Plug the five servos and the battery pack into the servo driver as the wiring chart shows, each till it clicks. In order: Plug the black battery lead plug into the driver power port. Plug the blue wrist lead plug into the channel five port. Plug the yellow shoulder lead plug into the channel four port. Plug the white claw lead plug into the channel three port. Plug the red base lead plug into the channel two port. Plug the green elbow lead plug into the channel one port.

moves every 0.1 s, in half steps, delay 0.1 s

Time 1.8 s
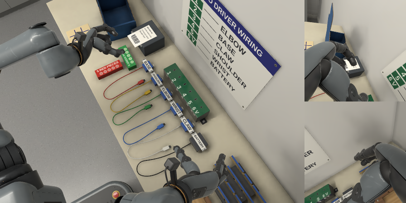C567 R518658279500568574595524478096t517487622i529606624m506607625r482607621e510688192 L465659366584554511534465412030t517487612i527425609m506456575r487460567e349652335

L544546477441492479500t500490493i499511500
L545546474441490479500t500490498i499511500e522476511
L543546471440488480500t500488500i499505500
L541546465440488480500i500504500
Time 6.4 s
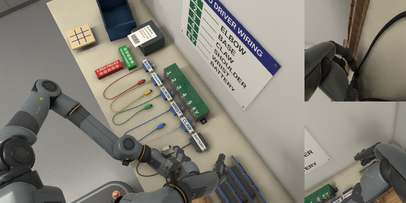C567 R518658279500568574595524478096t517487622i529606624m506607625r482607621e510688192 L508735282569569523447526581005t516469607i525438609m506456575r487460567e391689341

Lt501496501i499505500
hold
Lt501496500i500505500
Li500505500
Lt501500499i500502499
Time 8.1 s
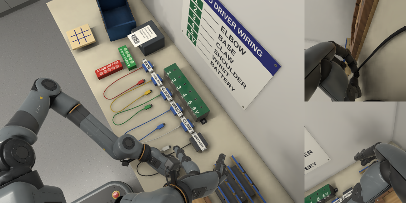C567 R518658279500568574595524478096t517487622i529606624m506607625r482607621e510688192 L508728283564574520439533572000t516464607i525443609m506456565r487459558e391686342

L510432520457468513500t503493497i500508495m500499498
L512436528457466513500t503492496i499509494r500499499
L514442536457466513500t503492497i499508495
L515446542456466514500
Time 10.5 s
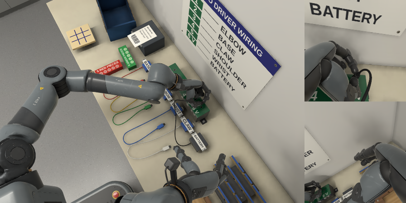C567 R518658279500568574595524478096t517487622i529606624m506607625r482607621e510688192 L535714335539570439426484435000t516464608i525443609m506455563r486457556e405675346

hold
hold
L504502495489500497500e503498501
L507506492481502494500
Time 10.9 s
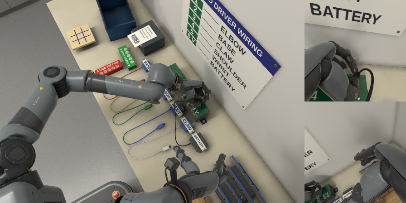C567 R518658279500568574595524478096t517487622i529606624m506607625r482607621e510688192 L535714335539569439426484435000t516464608i525443609m506455563r486457556e405675346

L506504495487502496500
hold
hold
hold
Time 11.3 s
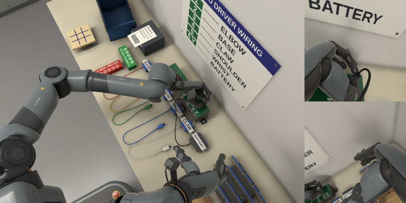C567 R518658279500568574595524478096t517487622i529606624m506607625r482607621e510688192 L536715334540563433425481437000t516464608i525443609m506455563r486457556e406676346

hold
hold
L500506500
L500510500
L500512500
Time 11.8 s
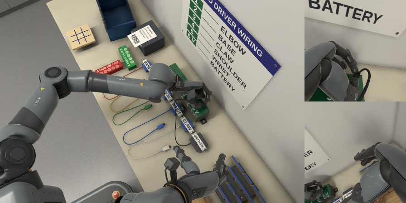C567 R518658279500568574595524478096t517487622i529606624m506607625r482607621e510688192 L536716334540563433425481437000t516464608i525443609m506455563r486457556e406676346

L500510500
L498508501
L498510501
L498508501501502502500t503490495i499510493m500500501r500501501
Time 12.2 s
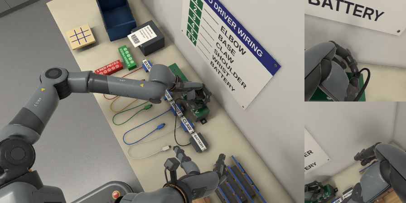C567 R518658279500568574595524478096t517487622i529606624m506607625r482607621e510688192 L536717334540563433425481437000t516465608i525443609m506455563r486457556e406677345

L497508504504502503500t503488494i499512492
L497506506505500504500t503487493i499514491
L496504505505498504500t504485492i499515490
L496504505504500503500t504483491i499517488
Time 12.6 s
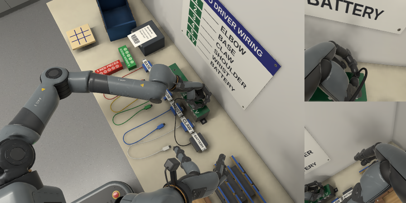C567 R518658279500568574595524478096t517487622i529606624m506607625r482607621e510688192 L536717334538565435425482437000t517465608i525443609m506455564r486457556e406676346

L497504504504500503500t504482490
L498504505505500504500
L496504505505500504500
L497504506505500502500
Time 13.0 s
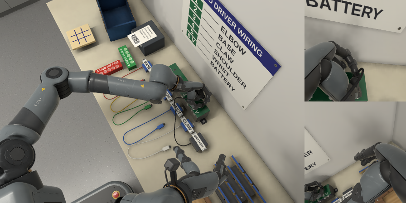C567 R518658279500568574595524478096t517487622i529606624m506607625r482607621e510688192 L536717334537568436425482437000t516464608i525443609m506455564r486457556e407676346

L497504506505500502500
L497504506505500504500
L498504505505498504500
L498504505504498503500
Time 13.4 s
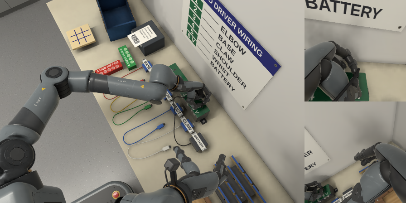C567 R518658279500568574595524478096t517487622i529606624m506607625r482607621e510688192 L535717335536570439425483436000t516464608i525443609m506455564r486457556e407676346

L496504505504500503500
L499504503504500503500t504481489i498518488
L500506500
L500506500
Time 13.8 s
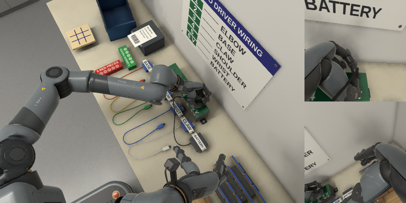C567 R518658279500568574595524478096t517487622i529606624m506607625r482607621e510688192 L535717335536572440425484436000t516464608i525443609m506455564r486457556e407675346

hold
hold
L498508501504500500500
L498510501509500500500
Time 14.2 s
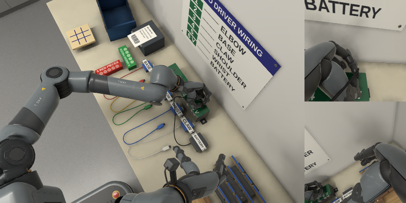C567 R518658279500568574595524478096t517487622i529606624m506607625r482607621e510688192 L535717334536573442425485435000t515464608i525443609m506455564r486457556e407676346

L498514501
L498516501503500501500
L499520503
L499520503500500500500
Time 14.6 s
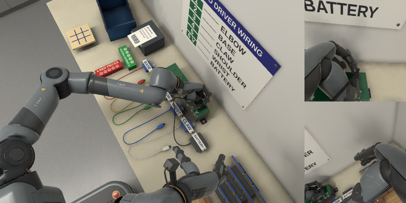C567 R518658279500568574595524478096t517487622i529606624m506607625r482607621e510688192 L536718334537574443425487435000t515464607i525443609m506455564r486457556e407676345

L497522504
L497524504501500502500
L497526504
L497528504
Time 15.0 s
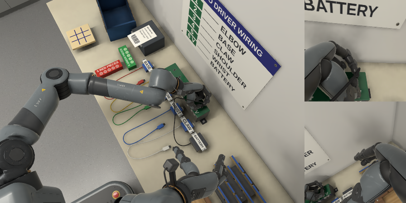C567 R518658278500568574595524478096t517487622i529606624m506607625r482607621e510688192 L535719334537574444425488435000t515464607i525443609m506455564r486457556e407677345

L497528504
L496524502502500504500
L496522502508500507500
L497522504515498510500
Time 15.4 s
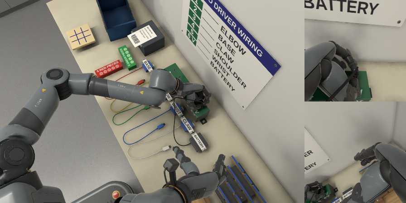C567 R518658278500568574595524478096t517487622i529606624m506607625r482607621e510688192 L535719334536576447425490435000t515464607i525443609m506455564r486457556e407677345

hold
L497522504
L497522504500500504500
hold
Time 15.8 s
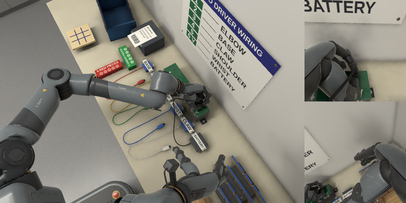C567 R518658278500568574595524478096t517487622i529606624m506607625r482607621e510688192 L535719334535579449425491434000t515464607i525443609m506455564r486457556e408677345

hold
L497516504
L497508504
L497502504
L497498504
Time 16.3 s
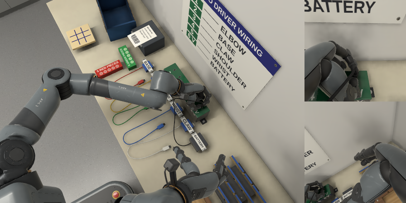C567 R518658279500568574595524478096t517487622i529606624m506607625r482607621e510688192 L535719334534579449426490434000t515464607i525443609m506455564r486457556e408677345

hold
hold
L497502504
L497506504t504487493i499513491m500501502r500501502
Lt503497498i500503497m500502507r500502506
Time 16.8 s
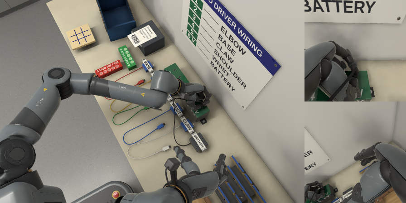C567 R518658279500568574595524478096t517487622i529606624m506607625r482607621e510688192 L535719334534579449426490434000t515464607i525443610m506455565r487458558e408677345

Lt502505500i500495499m500500507r500501506
Lt502507501i501494500m500501508r500501506
L499502503i501493500m500500506r500501505
L494488510t500504500i500497500r500500502
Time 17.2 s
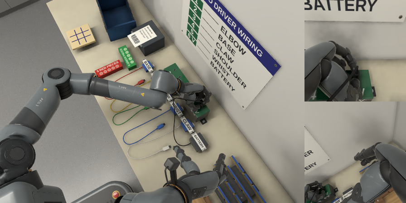C567 R518658279500568574595524478096t517487622i529606624m506607625r482607621e510688192 L535720335534579449426489434007t517470608i525437609m506457574r487460564e408677345

L489474522502500499500t500501500r500500503
L482456534504504498500i500501500e480464513
L476442540510510497500t500499500r500500501e474454516
L468434535524520494500e467452515
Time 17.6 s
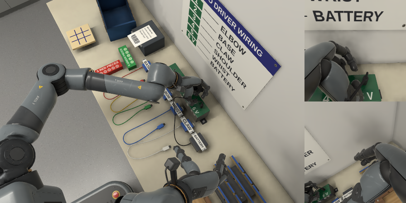C567 R518658279500568574595524478096t517487622i529606624m506607625r482607621e510688192 L531712342534581451424493436008t517471608i525437609m506456575r487460567e404670348

L464434521536528490500e459454512
L457434509542534489500
L451440496545536490500
L443450482542534489500
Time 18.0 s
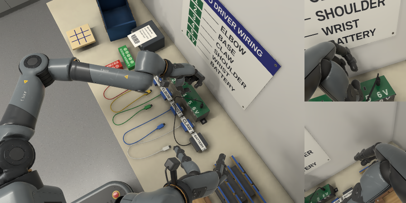C567 R518658279500568574595524478096t517487622i529606624m506607625r482607621e510688192 L521697345532591473410520460007t517470608i525437609m506456575r487460567e393660350

L440460471542534489500
L438476460542534489500
L437488454542536489500
L440506450542536489500
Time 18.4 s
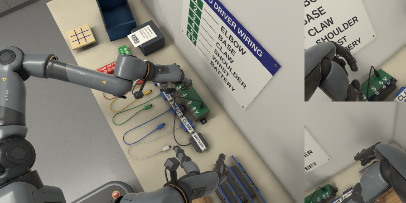C567 R518658279500568574595524478096t517487622i529606624m506607625r482607621e510688192 L507693337537593494407536492007t517470608i525437609m506456575r487460567e378649348

L443522446542536489500
L449538445542536489500
L454550447541536492500
L462562452541536492500
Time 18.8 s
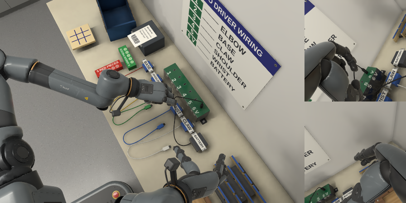C567 R518658279500568574595524478096t517487622i529606624m506607625r482607621e510688192 L497699328544589511412541524007t517470608i525437609m506456575r487460567e369646344

L468570460542536489500
L475574470541536488500
L483578475540534490500
L490580481540534490500
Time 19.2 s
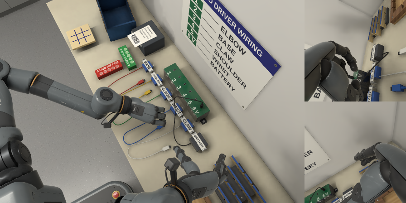C567 R518658279500568574595524478096t517487622i529606624m506607625r482607621e510688192 L492716321559576527428534561007t517470608i525437609m506456575r487460567e364661343

L495580487538534491500
L500568491524522494500
L502550495510508497500
L501528497
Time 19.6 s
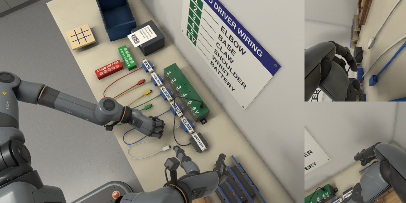C567 R518658279500568573595524478096t517487622i529606624m506607625r482607621e510688192 L493729320566569531438526574007t517470608i525437609m506456575r487460567e363675340

hold
hold
hold
hold
L507514505
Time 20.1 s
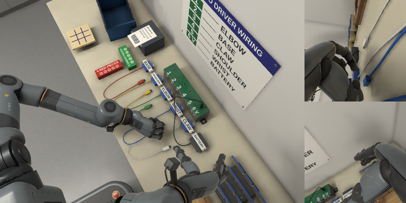C567 R518658279500568574595524478096t517487622i529606624m506607625r482607621e510688192 L493729320566569531438526574007t517470608i525437609m506456575r487460567e363676339

L513530511
L512536510498502501500
L505532506
L504518503
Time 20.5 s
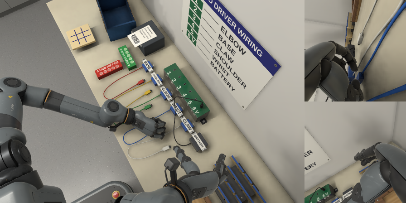C567 R518658279500568573595524478096t517487622i529606624m506607625r482607621e510688192 L495735322566569530439527574007t516470607i525437609m506456575r487460567e366681338

hold
hold
Lt502502501
Lt502500501i500502500
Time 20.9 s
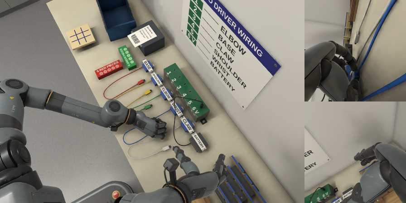C567 R518658279500568574595524478096t517487622i529606624m506607625r482607621e510688192 L495735322566569530439526574006t516469607i525437609m506456575r487460567e366681338

Lt502498501i500504500
Lt502497501
Li500504501
Lt501497501i499504501
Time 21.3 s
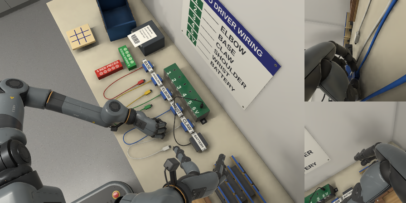C567 R518658279500568574595524478096t517487622i529606624m506607625r482607621e510688192 L495735321566569530439527574003t516467607i525440608m506456575r487460567e366681338

Lt501501500i500501500
Lt502498498i500502498m500500498r500500499
Lt502495497i500505497m500500497r500500497
Lt502494497
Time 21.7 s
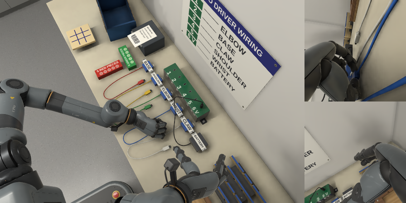C567 R518658279500568574595524478096t517487622i529606624m506607625r482607621e510688192 L496735321566569530439527574002t517466606i525441608m506456574r487460565e366681338

Li500507498m500500497r500500497
Lm500500497r500500497
Lm500500497r500500497
hold
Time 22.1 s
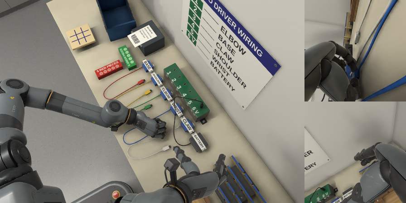C567 R518658279500568574595524478096t517487622i529606624m506607625r482607621e510688192 L496735321566569530439527574002t517466606i525441608m506456569r487460561e366681338

L499504503t501492497i499509496m500500497r500500497
L499486503496496502500t503485494i499514493m500500497
L500462504490490503500t503481491i498517489m500500497r500499498
L505436504476482506500t503483491i499516490m500500497r500499498
L507424505463472508500t503487494i499513493m500500497r500499498
